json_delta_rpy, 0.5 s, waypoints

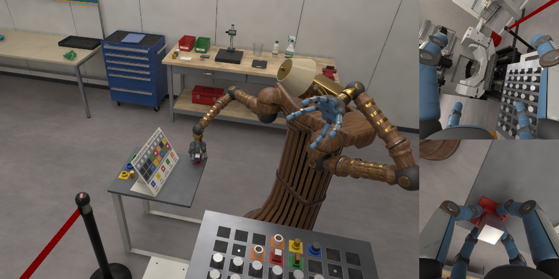R 427 -539 805, 0 0 -100, 57 -82 0, 44, tips 0 -30 178, 33 0 177, 0 34 178, -31 0 177. L 336 336 1656, 95 16 -28, 10 -97 -22, 195, tips 0 110 179, 110 0 179, 0 -110 179, -110 0 179. Base. Camera 1163 1062 2346, -37 -71 -61, -90 44 3

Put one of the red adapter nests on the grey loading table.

{"right": {"position": {"x": 0.1, "y": 0.1, "z": 2.0}, "rotation": {"roll": -0.1, "pitch": -0.1, "yaw": -0.1}, "grip": 0.28, "thumb": {"thumb_x": 0.0, "thumb_y": -6.4, "thumb_z": 0.6}, "index": {"index_x": 5.2, "index_y": -0.1, "index_z": 0.6}, "middle": {"middle_x": 0.1, "middle_y": 5.4, "middle_z": 0.6}, "ring": {"ring_x": -5.3, "ring_y": 0.0, "ring_z": 0.6}}, "left": {"position": {"x": 0.7, "y": 0.2, "z": -0.3}, "rotation": {"roll": -0.1, "pitch": 0.0, "yaw": 0.0}}, "base": {"forward": -0.1, "left": 0.1, "turn_left": 0.0}}
